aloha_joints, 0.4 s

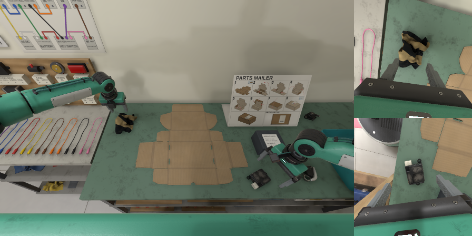R joints 44 84 -75 126 75 -66 -71, 362 -388 122, -5 12 -99, 91 41 0, 110. L joints 77 45 -94 83 75 -68 44, 686 313 142, 17 1 -99, 6 -100 0, 66. Torso joints 713. Base. Head 0 50. Camera 132 -1 739, 64 0 -77, 0 -100 0
[1.342, 0.790, -1.644, 1.448, 1.311, -1.196, 0.775, 0.60, 0.772, 1.461, -1.306, 2.196, 1.307, -1.146, -1.246, 1.00, 0.713, 0.000, 0.000, 0.000, 0.001, 0.873]

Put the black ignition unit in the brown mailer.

[1.342, 0.789, -1.644, 1.446, 1.312, -1.196, 0.774, 0.60, 0.735, 1.415, -1.328, 2.134, 1.273, -1.112, -1.265, 0.87, 0.713, 0.000, 0.000, 0.000, 0.001, 0.873]
